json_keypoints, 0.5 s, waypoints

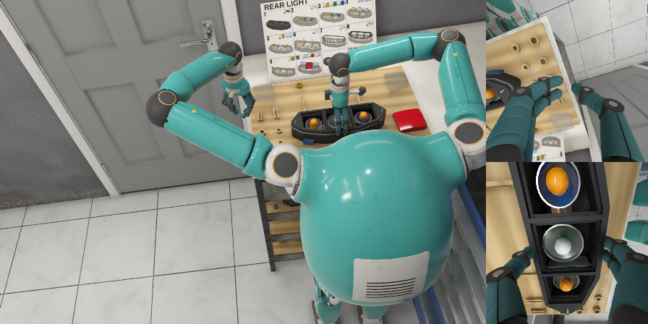R 386 15 956, 0 -1 -100, -100 -1 0, 100, tips 0 -58 146, 12 59 147, -12 59 147. L 391 340 1042, -2 0 -100, 34 94 0, 13, tips 0 15 146, 12 -14 147, -12 -15 147. Base. Camera -637 251 2099, 61 7 -79, -5 -99 -12
{"right": {"points": [385.1, 17.1, 1075.5, 445.7, 16.2, 955.7, 325.5, 14.7, 955.3], "thumb": [0.0, -58.3, 146.0], "index": [11.5, 58.9, 147.1], "middle": [-11.5, 58.9, 147.2]}, "left": {"points": [393.4, 339.1, 1162.0, 396.8, 354.9, 1042.0, 385.5, 324.3, 1042.1], "thumb": [0.0, 15.4, 145.8], "index": [11.5, -14.1, 146.5], "middle": [-11.5, -14.5, 147.1]}, "base": [0.0, 0.0, 0.000]}

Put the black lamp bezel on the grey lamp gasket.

{"right": {"points": [385.3, 17.0, 1073.5, 450.3, 16.0, 953.8, 321.3, 14.6, 953.2], "thumb": [0.0, -63.7, 145.8], "index": [11.5, 64.0, 147.2], "middle": [-11.5, 63.9, 147.3]}, "left": {"points": [393.3, 339.1, 1161.8, 396.6, 354.9, 1041.8, 385.5, 324.4, 1041.9], "index": [11.5, -13.5, 146.5], "middle": [-11.5, -14.2, 147.0]}}
